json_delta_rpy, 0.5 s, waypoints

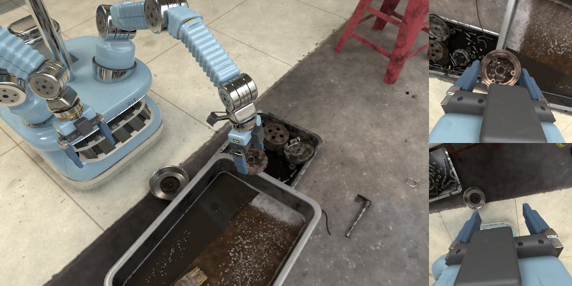R 405 -171 386, 29 0 -96, 0 -100 0, 94. L 723 113 345, 22 4 -97, 18 -98 0, 88. Camera 1022 -370 1090, -42 47 -77, 76 66 -1

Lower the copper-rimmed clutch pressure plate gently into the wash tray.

{"right": {"position": {"x": 0.1, "y": -0.2, "z": -0.1}}, "left": {"position": {"x": 17.5, "y": -97.1, "z": -51.7}, "rotation": {"roll": 0.3, "pitch": -1.4, "yaw": -4.5}, "grip": 0.77}}
